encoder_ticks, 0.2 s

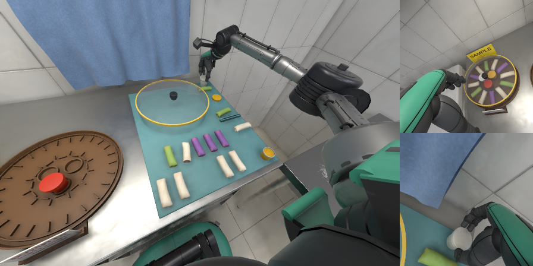R joints 98 48 -81 62 71 -57 22, 727 -362 56, 0 0 -100, 100 -8 0, 39, tips 15 19 124, 24 72 126, 7 72 125, -10 42 59, -21 41 54. L joints 120 109 -57 119 91 -102 27, 337 480 299, 0 0 -100, -94 -33 0, 96, tips 15 12 123, 21 -106 124, 4 -106 125, -13 -107 122, -28 -104 102. Torso joints 155. Base. Head -26 38. Camera 180 -38 388, 53 -34 -77, -43 -90 11
3163,2590,1125,2750,2860,1397,2300,39,15,19,124,24,72,126,7,72,125,-10,42,59,-21,41,54,3418,3284,1397,3406,3082,886,2357,96,15,12,123,21,-106,124,4,-106,125,-13,-107,122,-28,-104,102,155,0,0,2048,1752,2486

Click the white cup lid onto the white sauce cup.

3154,2589,1125,2750,2856,1406,2303,24,15,25,123,24,69,125,7,68,124,-10,41,59,-21,40,54,3418,3284,1397,3405,3082,886,2356,96,15,12,123,21,-106,124,4,-106,125,-13,-107,122,-28,-104,102,155,0,0,2048,1752,2486
